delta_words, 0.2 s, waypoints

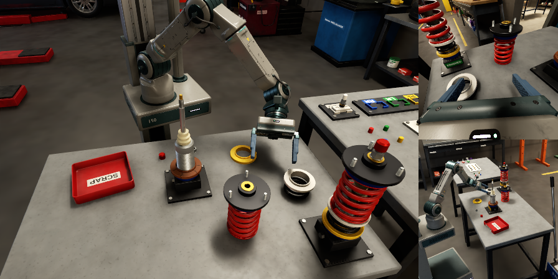R 190 524 586, -15 46 -87, -99 0 17, 110. Base. Camera 618, 0 62 79, 100 0 0

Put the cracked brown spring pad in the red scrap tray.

R left 64 up 4 away 13 tipaway 4 cw 5 tipright 1 B500500500
